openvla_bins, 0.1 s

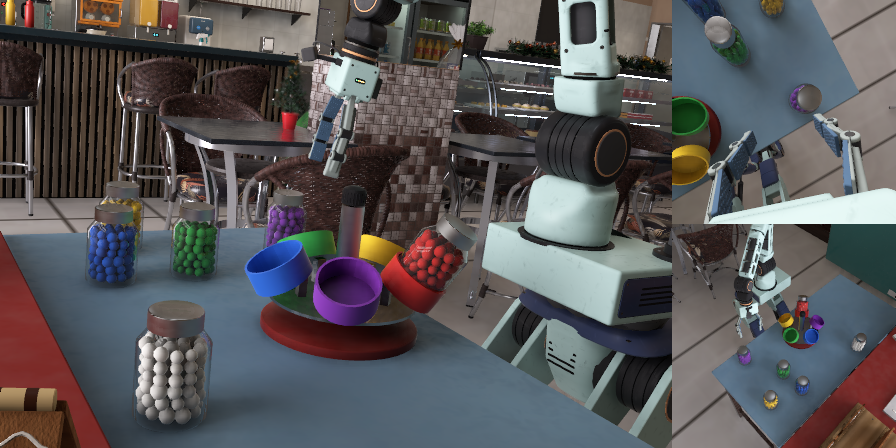R -20 -113 1305, -31 92 25, -26 -34 91, 98. Base. Camera 383, 11 -97 -23

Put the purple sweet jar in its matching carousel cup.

120 130 142 120 149 136 181 128 128 128
